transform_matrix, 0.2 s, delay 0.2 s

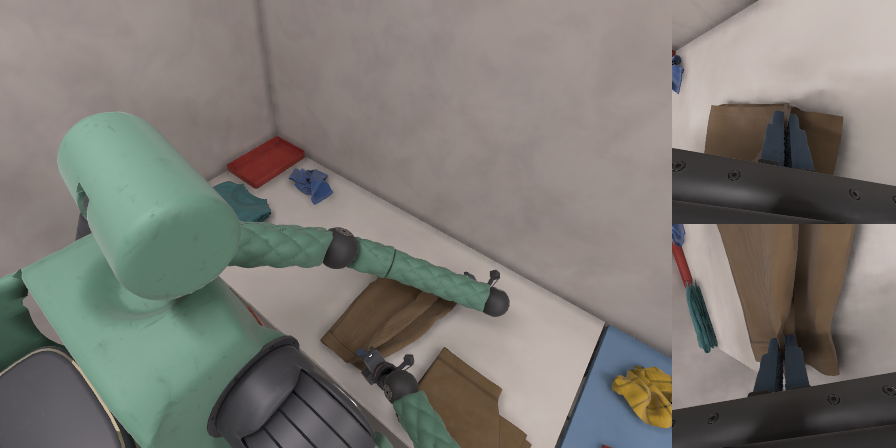R 423 -96 35, 24 76 -60, 0 -62 -79, 5. L 846 -181 39, 41 68 -61, 0 -67 -75, 3. Base. Camera 17 -349 1124, 51 45 -73, 66 -75 0
right matrix: 0.970 0.001 0.242 0.423 -0.190 -0.619 0.762 -0.096 0.150 -0.786 -0.600 0.035; gripper: 0.005
left matrix: 0.913 0.001 0.408 0.846 -0.303 -0.666 0.682 -0.181 0.272 -0.746 -0.607 0.039; gripper: 0.003
base: 0.000 0.000 0.000

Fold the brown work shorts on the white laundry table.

right matrix: 0.970 0.000 0.241 0.423 -0.190 -0.617 0.764 -0.097 0.149 -0.787 -0.599 0.037; gripper: 0.023
left matrix: 0.913 0.000 0.407 0.846 -0.304 -0.665 0.683 -0.183 0.271 -0.747 -0.607 0.040; gripper: 0.028
